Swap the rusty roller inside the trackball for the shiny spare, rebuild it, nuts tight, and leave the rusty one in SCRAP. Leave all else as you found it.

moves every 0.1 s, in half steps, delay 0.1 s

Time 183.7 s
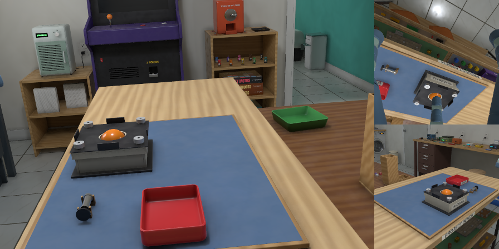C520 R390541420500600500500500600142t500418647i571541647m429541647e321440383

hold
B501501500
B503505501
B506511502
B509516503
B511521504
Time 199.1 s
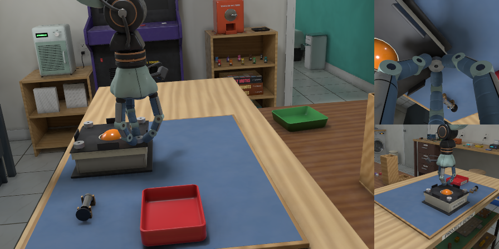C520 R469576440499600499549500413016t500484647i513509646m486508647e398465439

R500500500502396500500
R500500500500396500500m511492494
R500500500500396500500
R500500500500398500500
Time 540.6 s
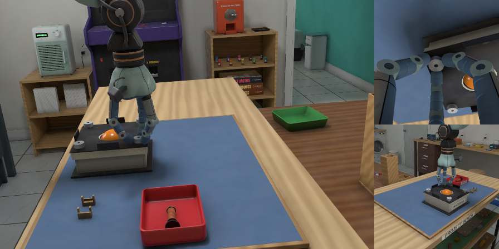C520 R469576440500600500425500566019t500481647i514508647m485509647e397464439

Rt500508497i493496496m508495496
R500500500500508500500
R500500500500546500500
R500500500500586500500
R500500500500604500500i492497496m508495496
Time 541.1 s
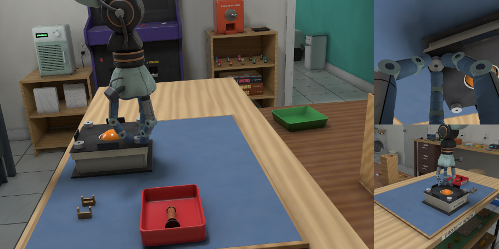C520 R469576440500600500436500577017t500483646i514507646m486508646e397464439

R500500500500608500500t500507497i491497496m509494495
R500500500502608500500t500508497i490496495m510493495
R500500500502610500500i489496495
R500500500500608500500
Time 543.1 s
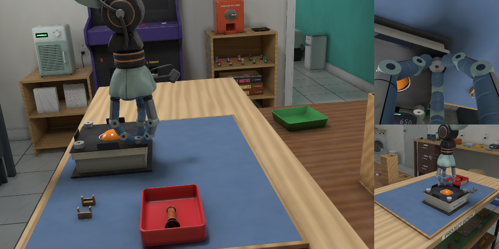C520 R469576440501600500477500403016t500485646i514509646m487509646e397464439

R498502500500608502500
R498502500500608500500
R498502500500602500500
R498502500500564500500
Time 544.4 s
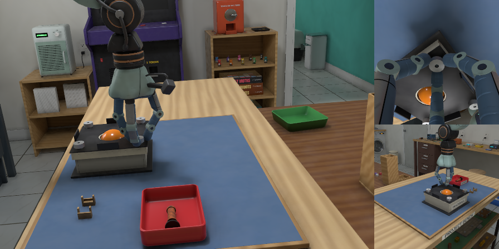C520 R469577440500600500416500445021t500482646i516510646m485510646e397464439

R500500500498392500500t500499500m499500500
R500500500498392500500i501500500m499500500
R500500500500392500500t500499500m499500500
R500500500500392500500t500499500i501500500m499500500
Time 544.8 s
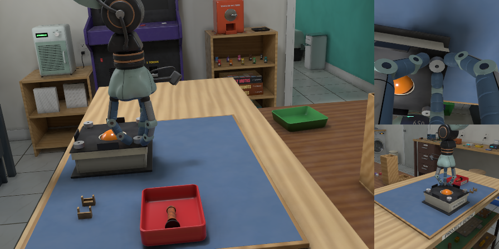C520 R469577440500600499483499401024t500480646i517510646m483511646e397464439

R500500500500392500500m499500500
R500500500500392500500
R500500500500392500500
R500500500500392500500
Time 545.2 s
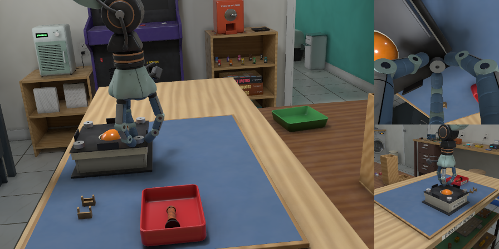C520 R469577440500600500560500420026t500479646i518510646m482511646e397464439

R500500500500394500500
R500500500498392500500
R500500500498392500500
R500500500500392500500
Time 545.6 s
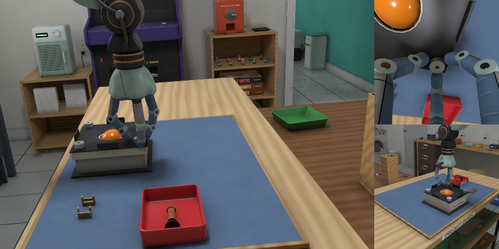C520 R469577440500600500599500489026t500479646i518510646m482511646e397464439

R502500500500392500500
R502500500500392500500
R500500500500392500500
R500500500500394500500
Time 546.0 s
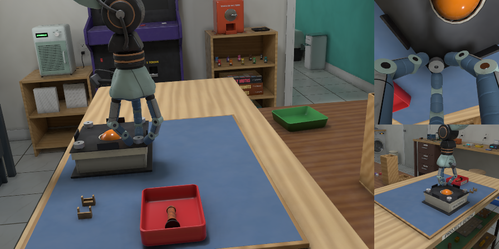C520 R469577440500600500576500565026t500479646i518510646m482511646e397464439

R500500500498394498500
R500500500498392498500
R500500500500392500500
R500500500500392500500
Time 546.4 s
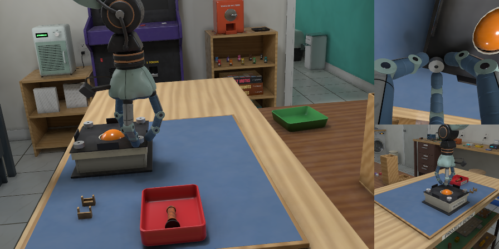C520 R469577440501600500505500600026t500479646i518510646m482511646e397464439

R500500500498392500500
R498500500498400500500
R500500500500436500500
hold
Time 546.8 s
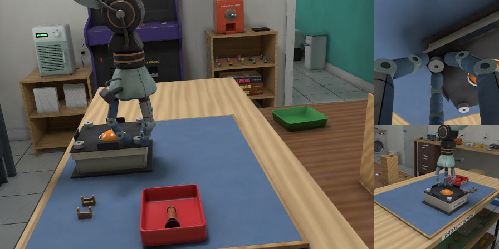C520 R469577440500600499432500574026t500479646i518510646m482511646e397464439

hold
hold
hold
Rt500504500i496498500m504498500
hold
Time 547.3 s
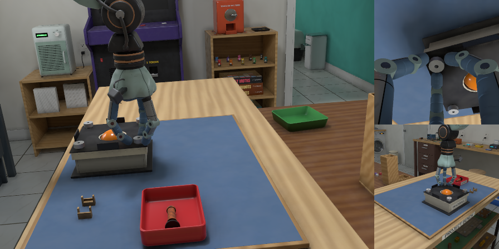C520 R469577440500600500426500567026t500479646i518510646m482511646e397464439

Rt500504500i496498500m504498500
Rt500504500i498499500m504497500
Rt500499500i501500500m504497500
Rt500504498i494496497m505496497
Rt500512494i484490491m514491491
Rt500515492i480489488m518490488
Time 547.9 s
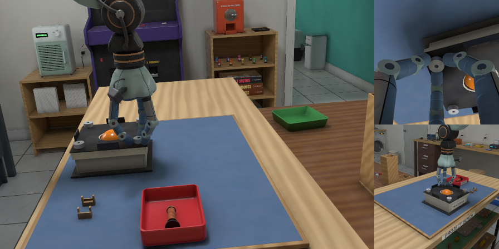C520 R469577440500600500426500567017t500483646i515508646m487508647e397464439

R500500500500506500500
R500500500500544500500t500514493i483489489
R500498500500586500500
R500498500500606500500m515489490
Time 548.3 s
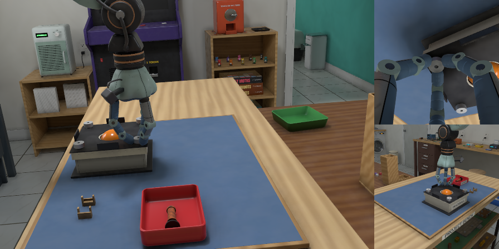C520 R469577440500600500443500582015t500484646i514508646m488509646e397464439

R500498500500606500500t500516492i480488488m518487488
R498498498502606500500t500518490i478487485m520486485
R498498498502608500500t500520489i476486483m522484483
R498498500500610500500
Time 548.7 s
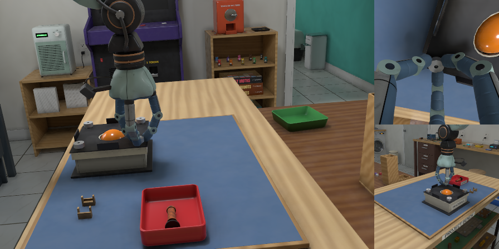C520 R469577440501600500520500598014t500484645i513508646m488509646e397464439

R498498500500610502500
R498498500502608500500
R498498500502608500500
R498498500500608500500
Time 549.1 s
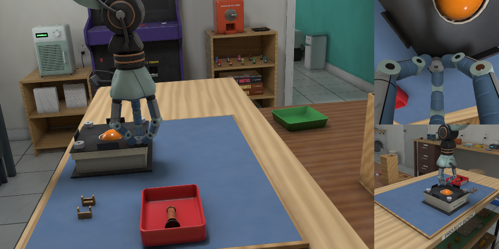C520 R469577440501600500586500552014t500484645i513508646m488508646e397464439

R498498500500608502500
R498498500502608500500
R498498500502608500500
R498498502500608500500
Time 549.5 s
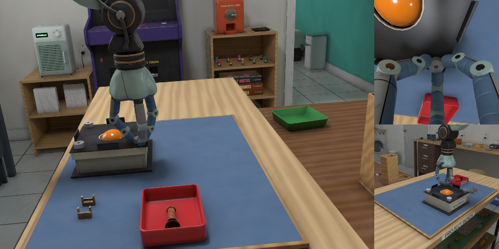C520 R469577440500600500596500473014t500484645i513508646m488509646e397464439

R498498502500610500500
R498498502502608500500m522483483
R498498502502608500500
R498498502500608500500
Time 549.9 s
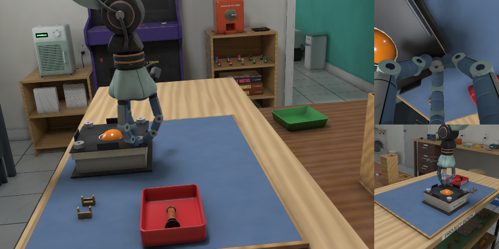C520 R469577440500600500546500411014t500485645i513508646m488509646e397464439

R500498502500608500500
R500498502500608500500
R500498502502608500500
R500498502502608500500
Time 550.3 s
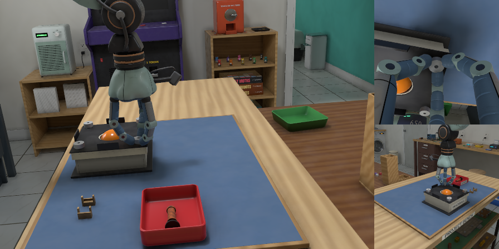C520 R469577440500600499466500406014t500485645i513508646m488509646e398464439

R500498502500606500500i477485483m521482483
R500498502500608500500
R500498500500600500500
R502498500500562500500i475487484m519481484
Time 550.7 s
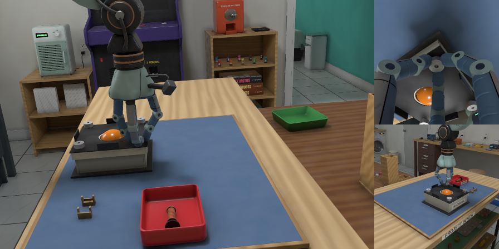C520 R469577440500600500409500459014t500484646i515506646m490509645e397464439

R502498500500522500500i474489483m518480484
Rm517478484
hold
Rt500515492i479492488m515486488
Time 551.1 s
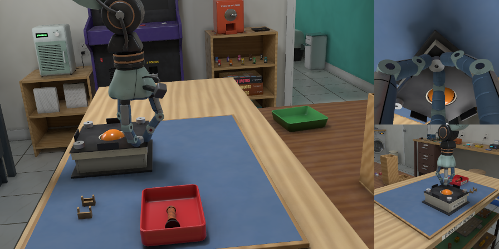C520 R469577440500600500403500476014t500484646i515505646m490510645e397464439

Rt500505498i492497497m505494497
Rt500499500i501500500m499500500
R500498498500502500500t500497500i503501500m497501500
Rt500495500i504502500m496502500
R500500500t500494500i504505500m492501500
Rm492500500
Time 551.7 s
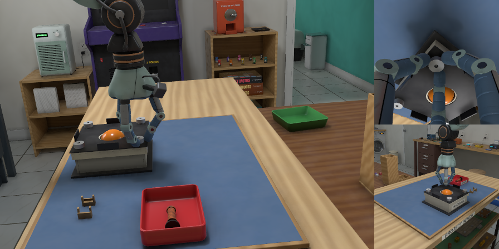C520 R469577440500600500403500477021t500481646i518507646m487512646e397464439

hold
R500498500i501502500m497500500
R500484500i500501500m499500501
R500472500i500501500
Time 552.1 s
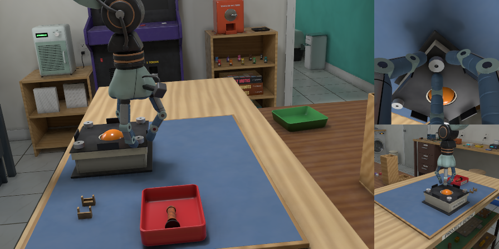C520 R469576440500600500403500477031t500476646i521511646m480512646e397464439

R500478500
hold
hold
hold
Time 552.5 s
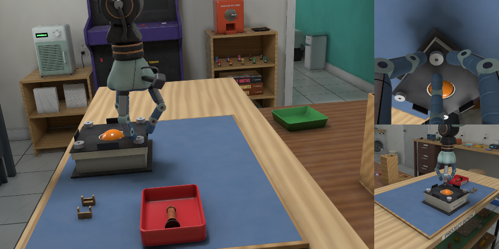C520 R469572440500600500403500477032t500476646i521512646m480513647e396462439

hold
hold
R500502500
hold
hold
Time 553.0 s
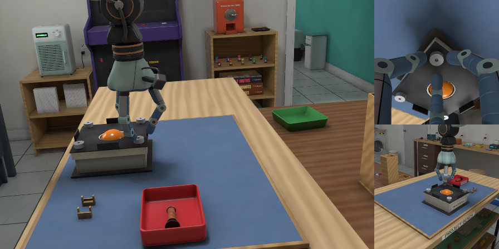C520 R469573440500600500403500477032t500476646i521512646m480513647e396463439

hold
R498478500t500487500i511507500m489506500
R496454501t500476500i521512500m478512500
R486436500t500476500i522513500m478512500
R475430497t500485500
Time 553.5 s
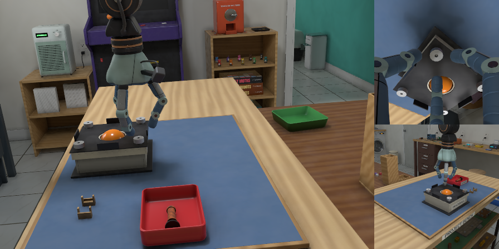C520 R468568440500600500403500477054t500464647i530517647m470518647e394461439

R465430496i507504500
R459438497
R457450497
R461460497
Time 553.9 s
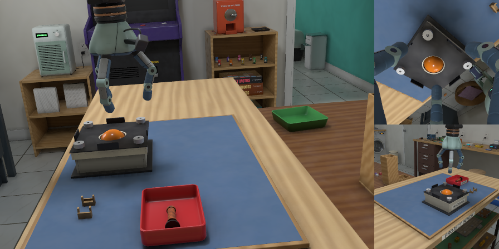C520 R461553440501600500403501477085t500449646i544525647m456525647e383453439

R469468498
R476476499
R488488500
hold
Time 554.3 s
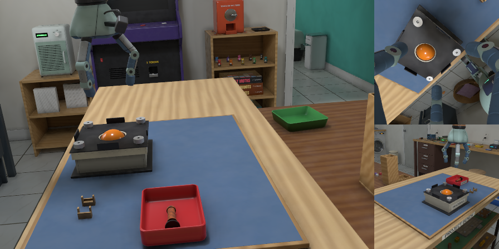C520 R454546439501600500403500477086t500449646i544525647m456526647e374448438

R500500500
R500500500
hold
hold
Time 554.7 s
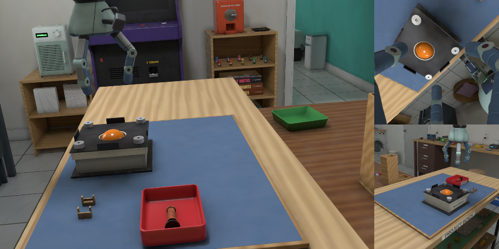C520 R454545439500600500403500477086t500449646i544525647m456526647e374448438

hold
hold
hold
hold
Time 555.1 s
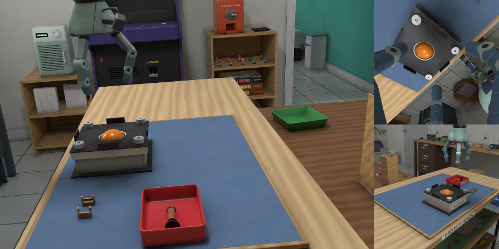C520 R454545439500600500403500477086t500449646i544525647m456526647e374448438

hold
hold
hold
hold
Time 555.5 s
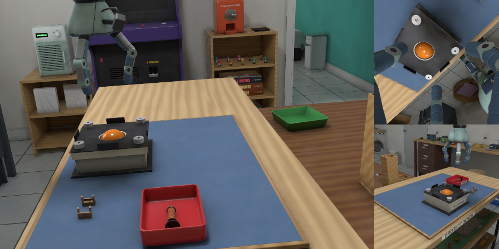C520 R454545439500600500403500477086t500449646i544525647m456526647e374448438

done
